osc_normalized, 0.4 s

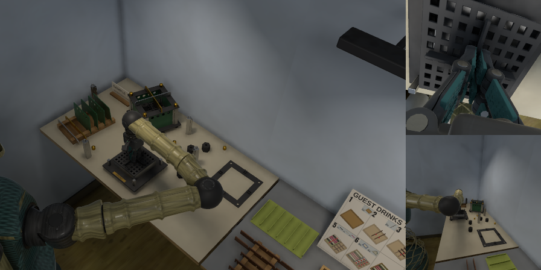R 577 -416 868, 0 0 -100, -67 -75 0, 4. Base. Camera -675 -596 2332, 69 -7 -72, -2 -100 8

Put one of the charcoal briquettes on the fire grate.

[0.003, -0.005, 0.046, 0.000, 0.000, 0.000, 0.71, 0.000, 0.000, 0.000]
